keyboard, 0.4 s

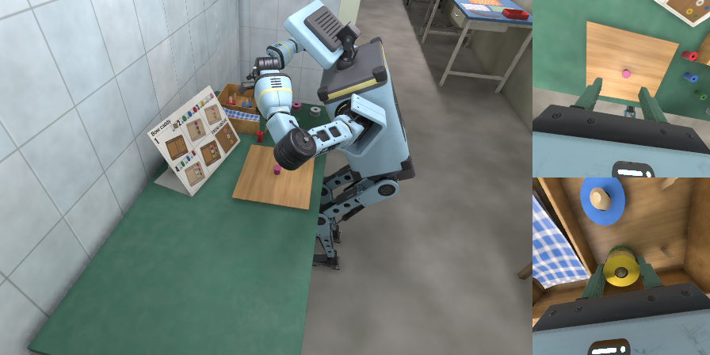R 8 858 1513, 1 100 -2, 23 1 97, 54. L 14 629 968, -1 100 -1, 21 1 98, 65. Base. Camera 912, 2 68 73, 100 -3 0

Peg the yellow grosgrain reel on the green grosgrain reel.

R> f3 z11
